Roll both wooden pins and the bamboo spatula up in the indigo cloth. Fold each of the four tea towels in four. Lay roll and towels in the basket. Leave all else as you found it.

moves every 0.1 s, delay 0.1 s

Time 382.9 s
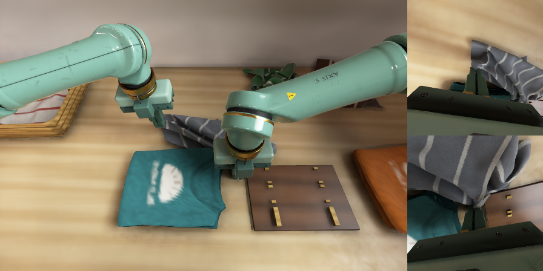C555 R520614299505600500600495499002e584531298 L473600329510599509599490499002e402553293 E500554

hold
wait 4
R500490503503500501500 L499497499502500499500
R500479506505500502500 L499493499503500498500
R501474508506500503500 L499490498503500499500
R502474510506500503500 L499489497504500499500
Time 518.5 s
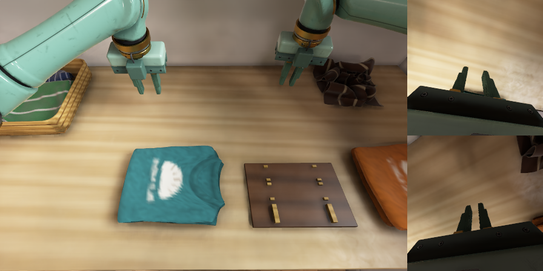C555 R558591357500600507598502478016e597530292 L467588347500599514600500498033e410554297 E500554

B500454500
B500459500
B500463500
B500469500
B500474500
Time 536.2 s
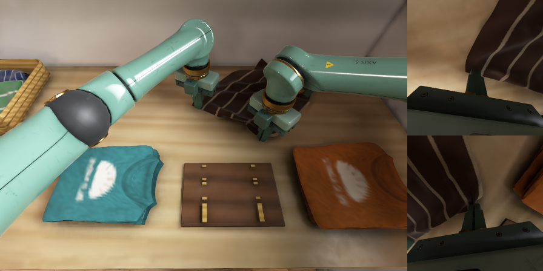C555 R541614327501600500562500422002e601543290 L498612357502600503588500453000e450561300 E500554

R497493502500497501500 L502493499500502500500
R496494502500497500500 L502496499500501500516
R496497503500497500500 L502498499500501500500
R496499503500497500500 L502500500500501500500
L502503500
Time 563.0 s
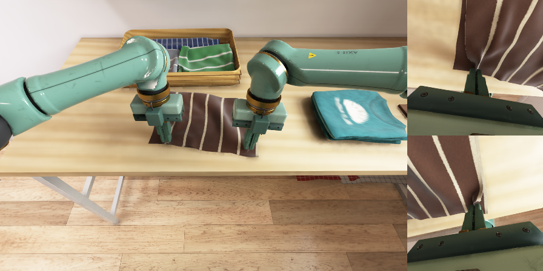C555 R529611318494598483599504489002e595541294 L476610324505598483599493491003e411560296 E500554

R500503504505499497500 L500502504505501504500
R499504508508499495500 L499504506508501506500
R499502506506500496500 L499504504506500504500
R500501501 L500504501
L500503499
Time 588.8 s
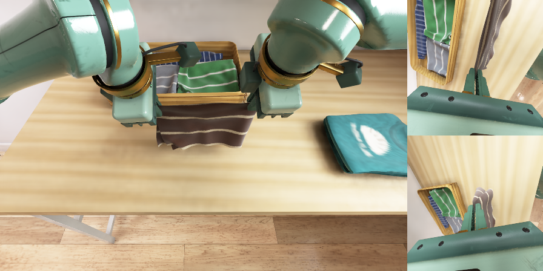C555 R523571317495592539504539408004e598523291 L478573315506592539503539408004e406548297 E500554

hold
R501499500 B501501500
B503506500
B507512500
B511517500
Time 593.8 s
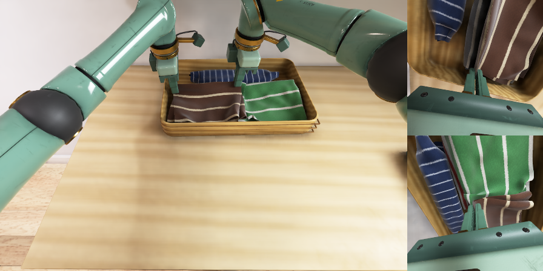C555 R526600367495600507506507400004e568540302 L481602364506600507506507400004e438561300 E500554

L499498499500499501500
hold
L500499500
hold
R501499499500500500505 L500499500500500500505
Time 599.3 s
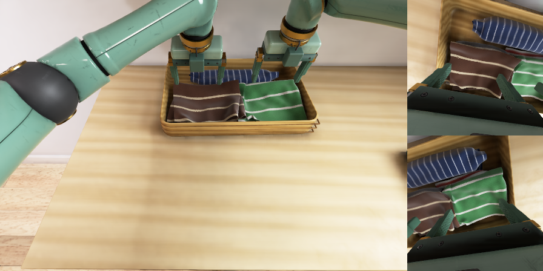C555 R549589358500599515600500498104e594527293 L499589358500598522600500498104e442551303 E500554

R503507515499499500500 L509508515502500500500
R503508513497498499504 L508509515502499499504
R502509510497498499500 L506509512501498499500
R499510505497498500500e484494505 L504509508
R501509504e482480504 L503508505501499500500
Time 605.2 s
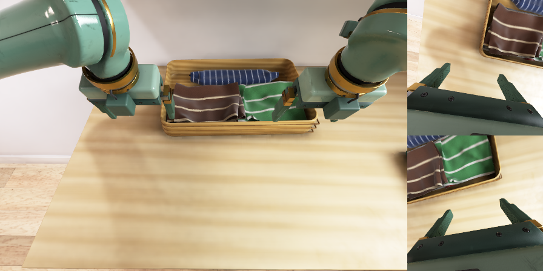C555 R551578315500596528600500498108e614503270 L470578317500596528600500497108e399542294 E500554

hold
hold
L500500499
hold
hold
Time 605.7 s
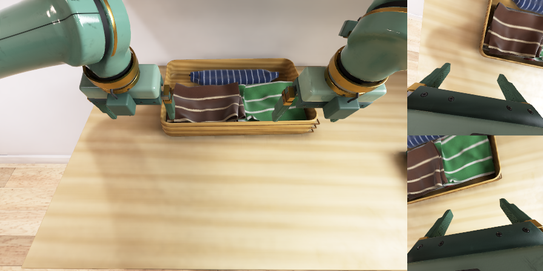C555 R551578315500596528600500498108e614503270 L470578317500596527600501498108e399542294 E500554

hold
hold
R500500499
hold
hold
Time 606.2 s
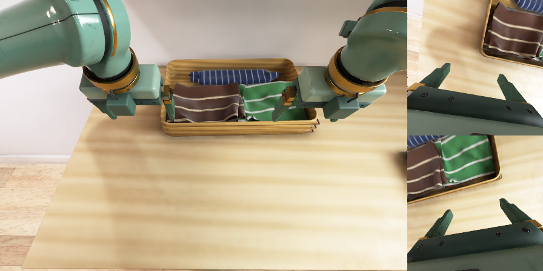C555 R551578315500596528600500498108e614503270 L470578317500596527600500498108e399542294 E500554

done
